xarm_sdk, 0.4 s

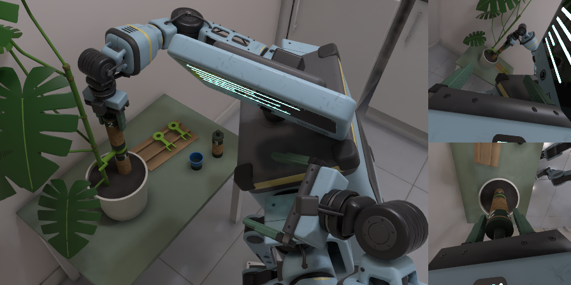R 565 -119 390, 0 1 -100, -95 30 0, 56. L 157 256 677, 71 -52 -47, -34 -84 41, 110. Base. Camera 224 615 1226, 4 -64 -77, -100 -8 2
right.set_servo_cartesian([564.6, -118.8, 389.5, 179.9, 0.6, -107.5])
right.set_gripper_position(434)
left.set_servo_cartesian([157.2, 256.3, 676.5, 139.0, -51.1, 11.9])
left.set_gripper_position(850)
base.move(0.0, 0.0, 0.0)

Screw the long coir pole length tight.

right.set_servo_cartesian([564.9, -119.2, 389.5, 180.1, 0.4, -61.4])
